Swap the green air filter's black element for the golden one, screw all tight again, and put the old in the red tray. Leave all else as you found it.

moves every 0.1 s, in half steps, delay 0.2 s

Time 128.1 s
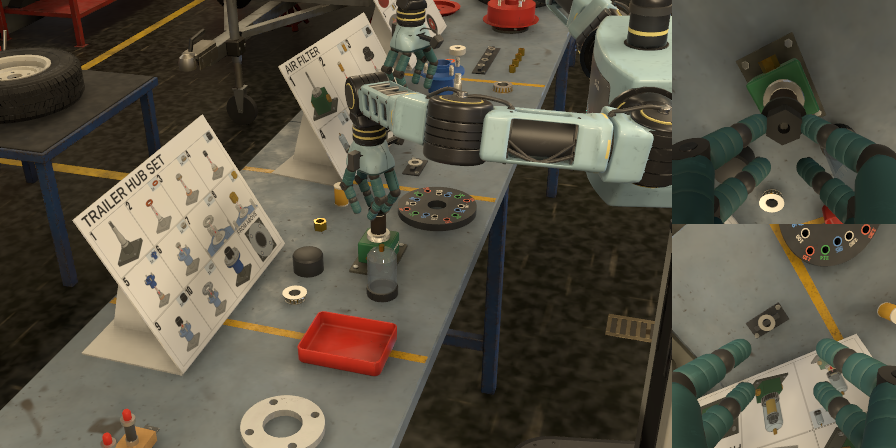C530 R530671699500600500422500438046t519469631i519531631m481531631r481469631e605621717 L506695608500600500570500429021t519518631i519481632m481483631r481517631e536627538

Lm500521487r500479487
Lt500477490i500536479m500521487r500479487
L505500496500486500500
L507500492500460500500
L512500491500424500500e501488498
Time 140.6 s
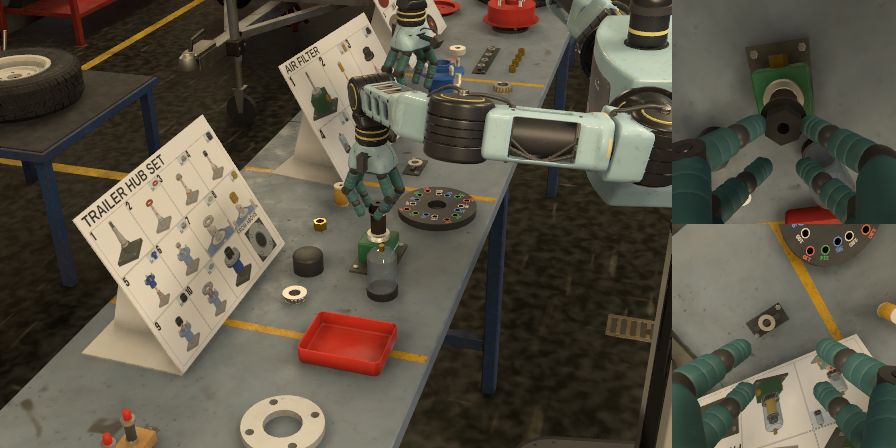C530 R530671699500600500422500438046t519469631i519531631m481531631r481469631e605621717 L507694607500600500588500452024t518520631i519480631m481484631r481517631e536626537

L504498497500494500500t500475488i500536480m500532479r500469480
L506498497500470500500m500523485r500478485
L512498495500438500500t500477489i500534481r500479486
L516498495500400500500t501478490i500533482m500521487r500479487
L523498497500374500500r500480488
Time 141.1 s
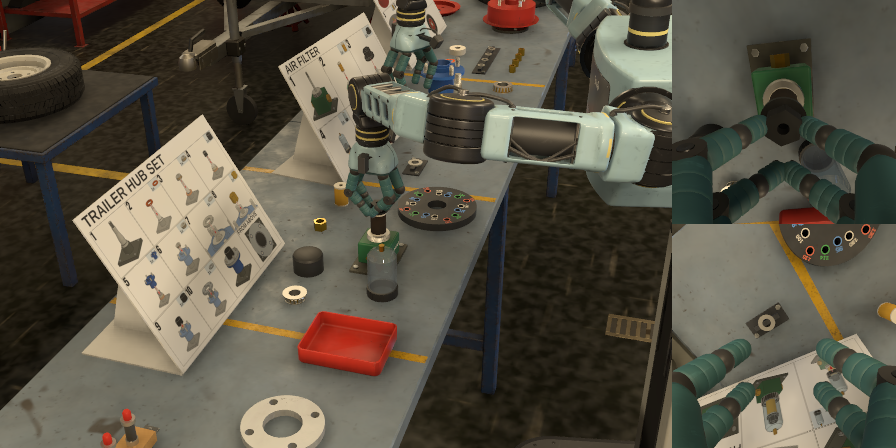C530 R530671699500600500422500438046t519469631i519531631m481531631r481469631e605621717 L507695607500600500591500460018t518516630i519482630m481495626r481505626e536626537

L525498500502356501500e503482499
L525498505502350501500i500532483m500520488e503478506
L524498511500346500500t500479490m500519488r500480488
L519498515500346500500r500481488
L515498518500346500500t500479491i500531484r500481489
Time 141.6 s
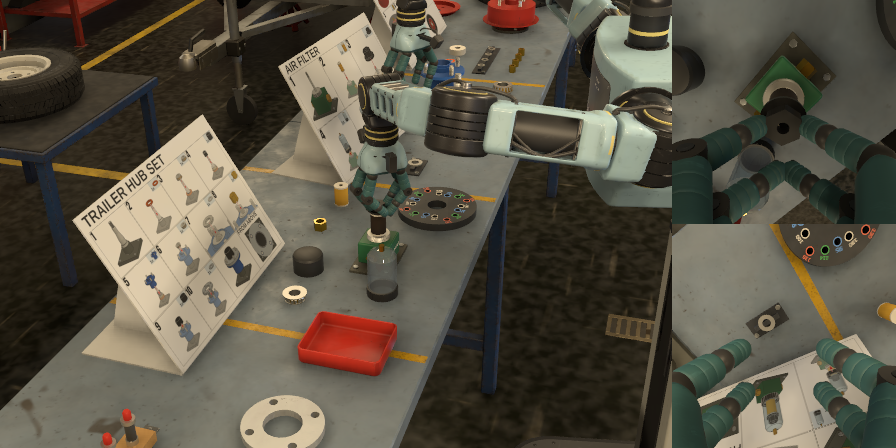C530 R530671699500600500422500438046t519469631i519531631m481531631r481469631e605621717 L511695607500600500588500547018t519516630i519482630m481495627r481506627e537623536

L512498520500346500500
L506498522502346501500
L502498522502346501500e508482532
L495498520500346500500t500480491m500518489r500482489e508484534
L492498518500346500500i500530485
